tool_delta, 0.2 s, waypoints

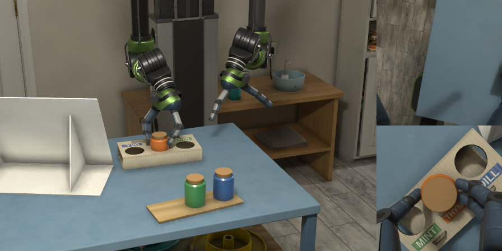R -93 737 1731, -18 90 -39, -90 0 43, 48, tips 0 -33 145, 12 31 146, -12 32 147. L 161 714 1862, 20 94 -28, -91 7 -41, 126, tips 0 102 127, 12 -103 129, -12 -102 129. Base. Camera 807, 0 37 93, 100 1 0

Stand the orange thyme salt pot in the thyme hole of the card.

R497500505500500500485t500520495i500484496m500483496 L500500500t500501499i500500500m500500500 B500500500
